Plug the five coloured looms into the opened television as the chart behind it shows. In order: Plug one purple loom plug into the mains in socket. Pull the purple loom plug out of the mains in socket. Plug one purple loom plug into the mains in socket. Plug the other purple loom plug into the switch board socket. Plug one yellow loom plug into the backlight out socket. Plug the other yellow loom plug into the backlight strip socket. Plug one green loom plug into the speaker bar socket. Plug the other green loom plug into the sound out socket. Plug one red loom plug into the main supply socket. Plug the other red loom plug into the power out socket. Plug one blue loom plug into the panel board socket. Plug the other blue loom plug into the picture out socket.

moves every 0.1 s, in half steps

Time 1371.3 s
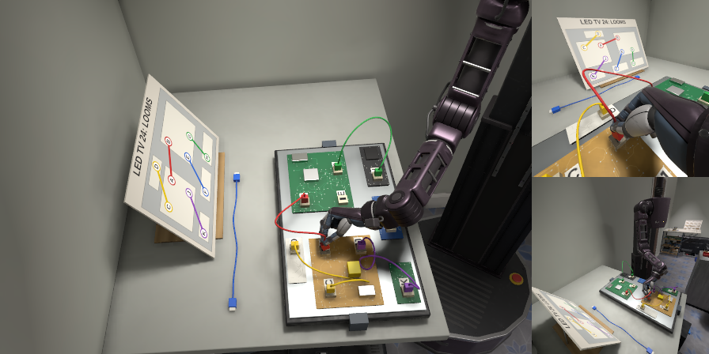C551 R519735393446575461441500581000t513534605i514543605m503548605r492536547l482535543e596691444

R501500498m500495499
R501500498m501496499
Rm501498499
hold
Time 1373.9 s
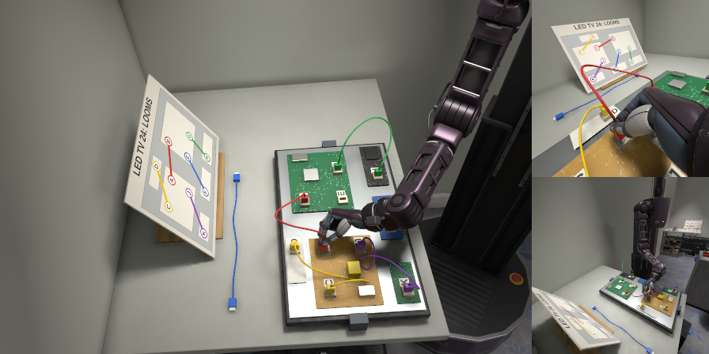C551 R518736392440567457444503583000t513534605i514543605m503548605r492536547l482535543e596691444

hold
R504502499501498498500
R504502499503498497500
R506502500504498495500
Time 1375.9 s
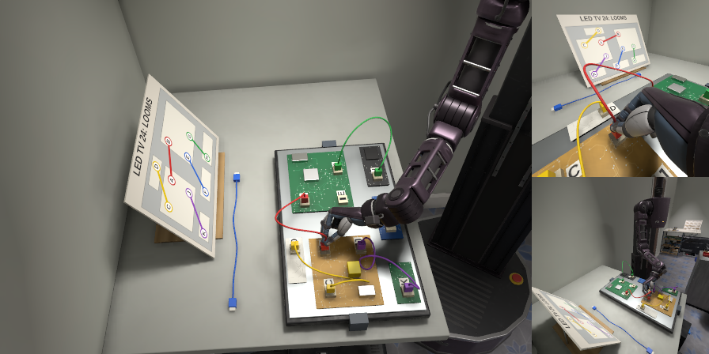C551 R519736393448574457440503580000t513534605i514543605m503548605r492536547l482535543e597692445

Rm501500499
R502502499497500503500m501500500
R502502499496500505500m500499500
R502504499494502507500
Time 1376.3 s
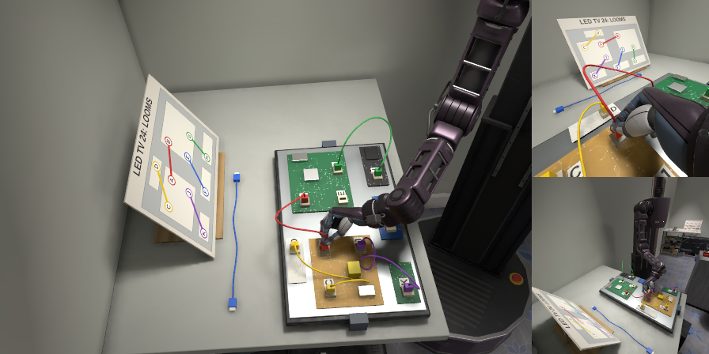C551 R519736393445571456440503580000t513534605i514543605m504549605r492536547l482535543e597692446

R502504499493504508500m499499500
R502504499493504510500m499499501
R502504499493502510500
R500504500493502510500m500498501
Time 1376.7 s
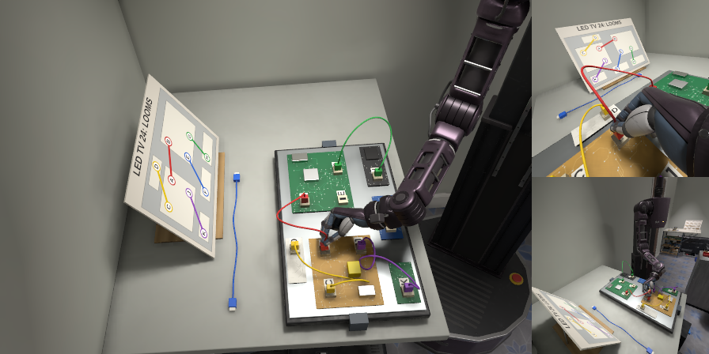C551 R519736393439564453442504581000t513534605i514543605m503548606r492536547l482535543e598692446

R500504500493504508500
R502504499m501497499
R503506497m501498498
R502506499m501500499
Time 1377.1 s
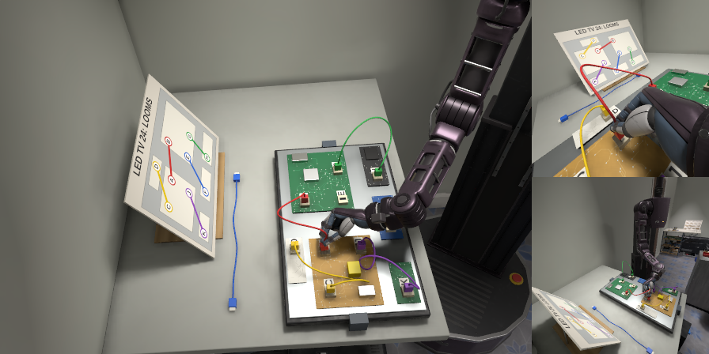C551 R519736393437562453443504582000t513534605i514543605m503548606r492536547l482535543e598692446

R502506499m501501499
Rm501500499
Rm500499498
Rm499498498
Rm499499500
hold
Rm500497501
hold
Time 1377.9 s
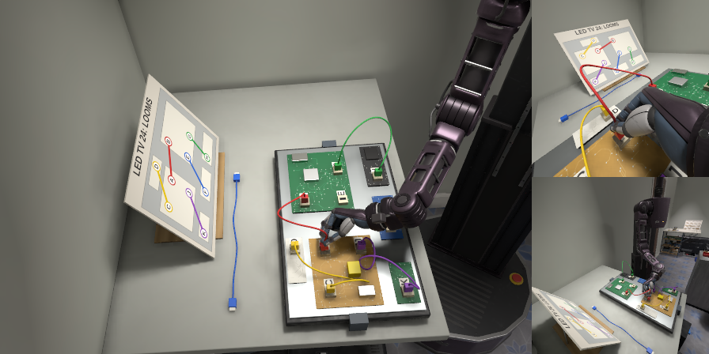C551 R519736393437561453443504582000t513534605i514543605m503548605r492536547l482535543e598692446

Rm500496500
hold
R502506501499502498500m500496498
R502506501495506496500m501497498
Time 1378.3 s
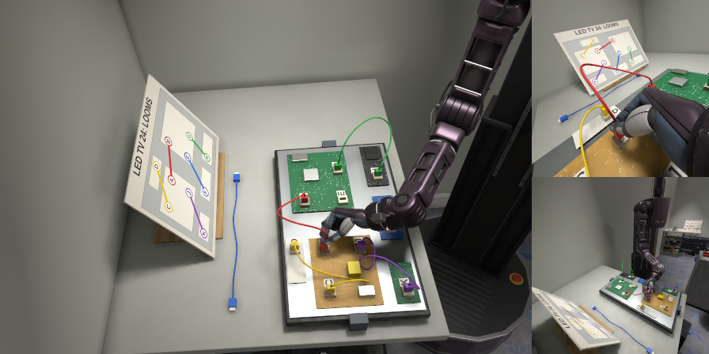C551 R519736393437561453443504582000t513534605i514543605m503548606r492536547l482535543e598692446

R501506502493508494500m501499498
R501504502492508493500
R501504502492508493500
R501504502493508494500m499500500
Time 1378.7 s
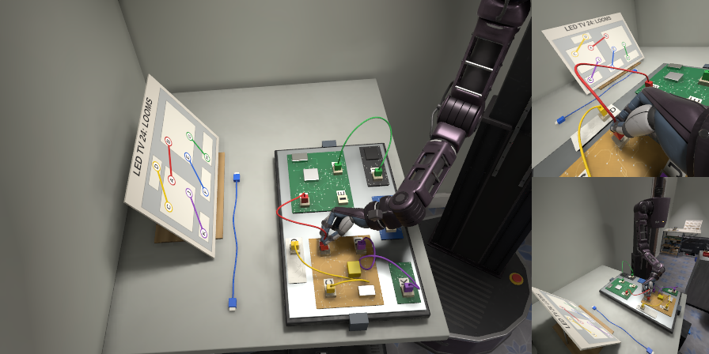C551 R519736394436561453449512585000t513534605i514543605m504548605r492536547l482535543e599692445

R501504502495506496500m499499500
R503504503495502496500m499499501
R503504503495500496500
R503504503497500497500m500498500
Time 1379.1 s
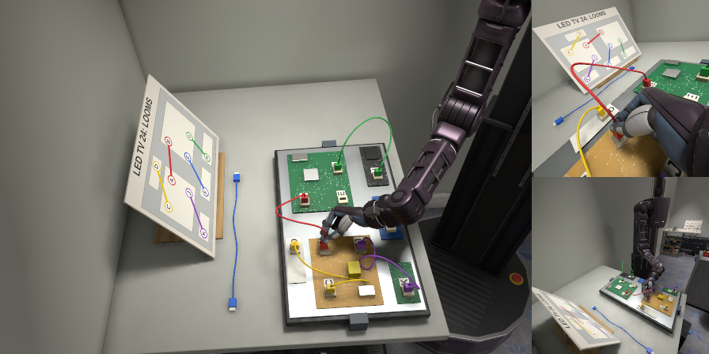C551 R519736394437561452450516585000t513534605i514543605m503548606r492536547l482535543e599692446

hold
Rm501498499
Rm501499499
Rm501501499
Rm501502499
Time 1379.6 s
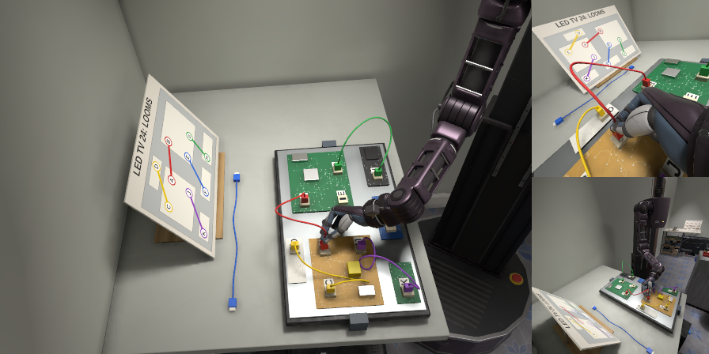C551 R519736394437561451450517585000t513534605i514543605m504548605r492536547l482535543e599692446

hold
Rm499499500
hold
hold
R503504497506494495500
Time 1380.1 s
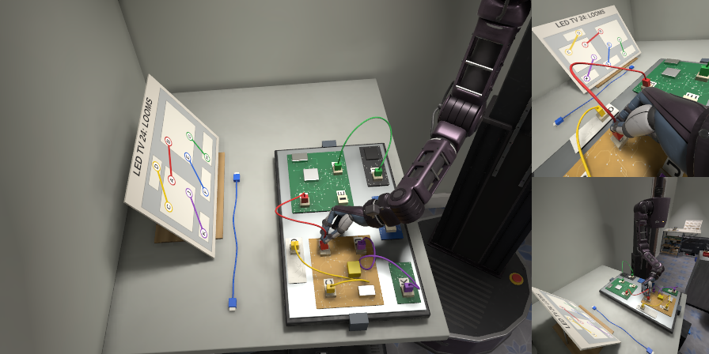C551 R519736394437561451450517585000t513534605i514543605m503548605r492536547l482535543e599692446

R502504494511486493500
R502504494514482494500m501499500
R502504494514482494500
R502504494515482492500
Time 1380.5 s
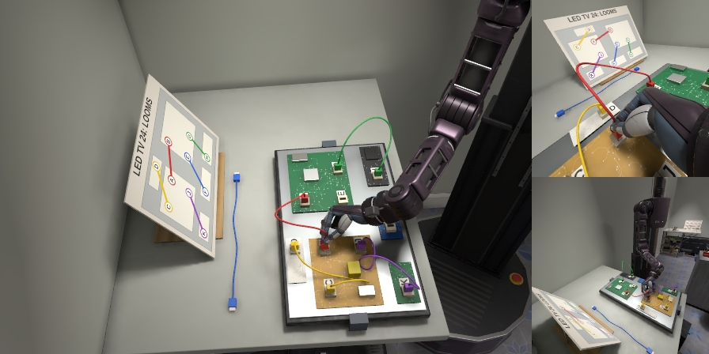C551 R519736394444567450442512581000t513534605i514543605m503548605r492536547l482535543e598693448

R500504492515480492500m501499499e483500514
R500504494515480492500m501498499e481500515
R501504496516480490500m500498499
R501504496514480488500m499497499
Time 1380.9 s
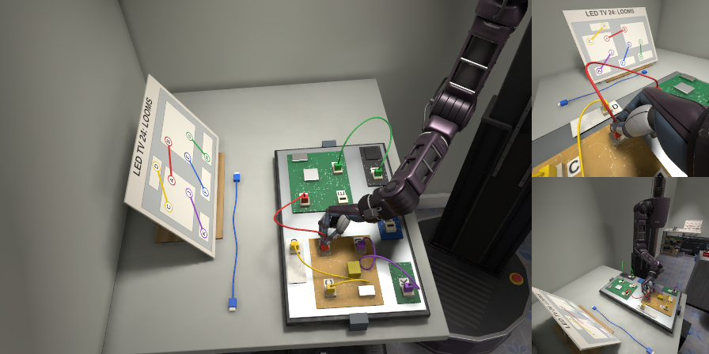C551 R519736393455574451432508573000t513534605i514543605m504549605r492536547l482535543e595693450

R501504498514480488500
R501506498514480488500
R501506498516480488500
R501506498514480488500m501499500
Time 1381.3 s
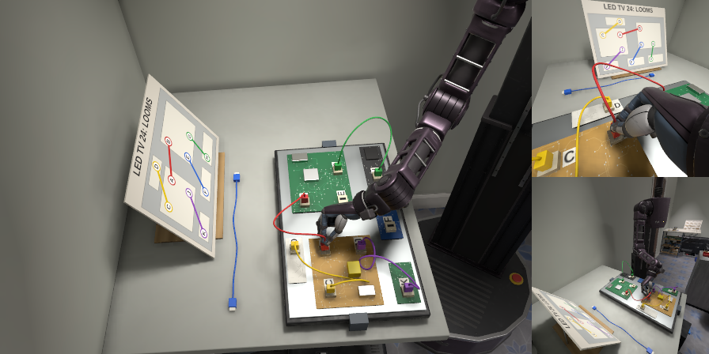C551 R519736393467582453424507564000t513534605i514543605m503548605r492536547l482535543e592692452

R501506498514480488500
R501504498515478486500m501498499
R501504498517478486500m501496498
R501506498516478488500m501495498
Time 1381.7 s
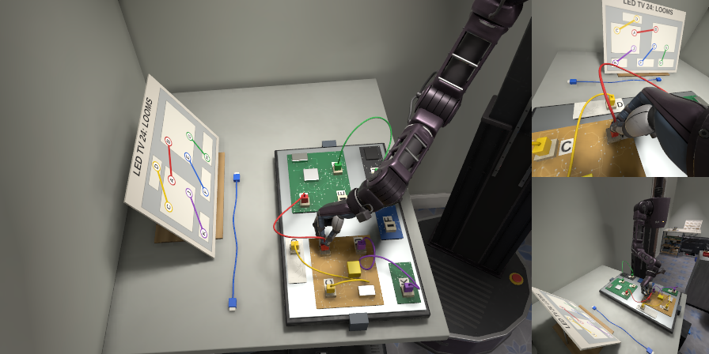C551 R519736392481588458416508554000t514534605i514543605m503550606r492536547l482535543e587691453

R502506499514480489500t501518493e486494498
R504506499509486492500
hold
hold
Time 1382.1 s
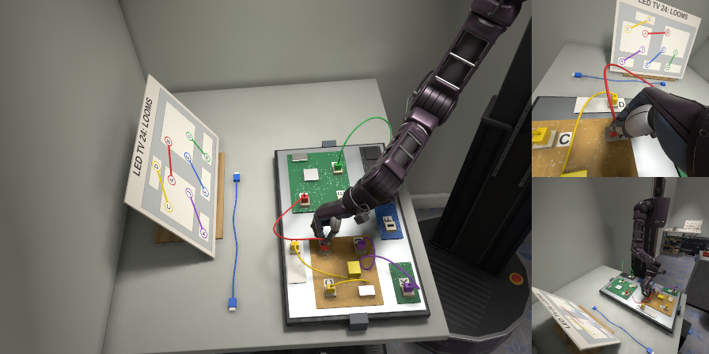C551 R518736392488592462412508547000t514533605i514543605m503550606r492536547l482535543e585690453

R506506500
Rt500513495
Rm501497499
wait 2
Rm500504500
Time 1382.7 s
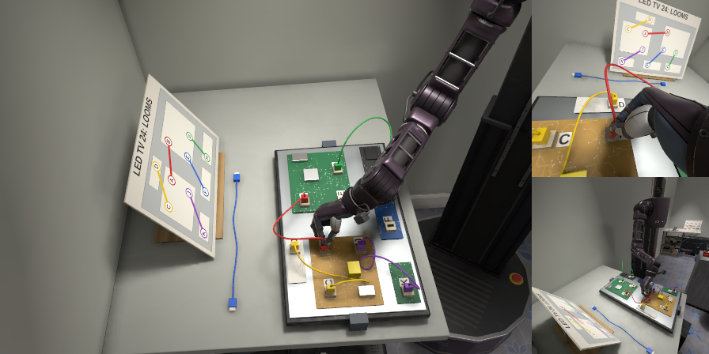C551 R518736392488592462412508547001t515532605i514542605m504549606r492536547l482535543e585690453

Rt500513496
hold
Rm500504500
Rm500504500
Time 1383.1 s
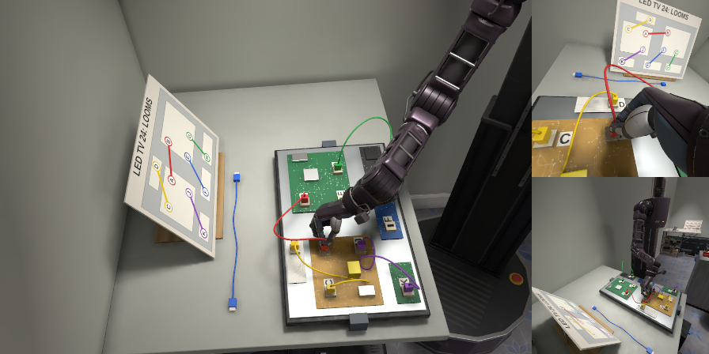C551 R518736392488592461412508547003t514532605i514542605m504554606r492536547l482535543e585690453

Rm500503500
hold
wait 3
R504510501
hold
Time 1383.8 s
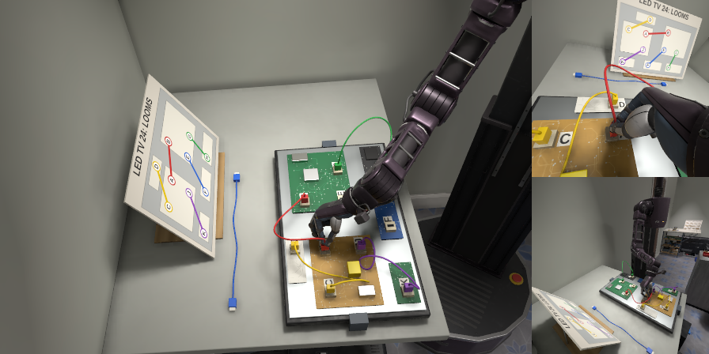C551 R518736392488591461412508546004t514532605i514542605m504556606r492536547l482535543e585690453

R504512501
R504514501
hold
hold
